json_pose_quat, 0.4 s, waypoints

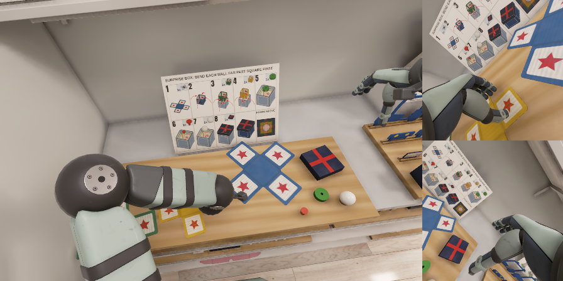R 480 -248 361, 0 0 -100, 100 0 0, 81, tips 13 -10 103, 18 89 104, 3 90 105, -11 90 102. L 459 138 62, 0 0 -100, -98 -19 0, 43, tips 12 -12 105, 18 -67 106, 3 -67 105, -10 -68 102. Base. Camera 165 133 715, 61 -4 -79, -12 -99 -5
{"right": {"position": [0.480, -0.248, 0.361], "rotation": [0.001, -0.707, -0.707, 0.000], "gripper": 0.081, "thumb": [0.013, -0.010, 0.103], "index": [0.018, 0.089, 0.104], "middle": [0.003, 0.090, 0.105], "ring": [-0.011, 0.090, 0.102]}, "left": {"position": [0.459, 0.138, 0.062], "rotation": [0.001, 0.772, -0.635, 0.001], "gripper": 0.043, "thumb": [0.012, -0.012, 0.105], "index": [0.018, -0.067, 0.106], "middle": [0.003, -0.067, 0.105], "ring": [-0.010, -0.068, 0.102]}, "base": [0.000, 0.000, 0.000]}

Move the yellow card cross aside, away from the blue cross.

{"right": {"rotation": [0.000, -0.707, -0.707, 0.000]}, "left": {"rotation": [-0.001, 0.770, -0.638, 0.005], "gripper": 0.072, "thumb": [0.012, 0.003, 0.105], "index": [0.018, -0.081, 0.106], "middle": [0.003, -0.081, 0.105], "ring": [-0.010, -0.082, 0.102]}}
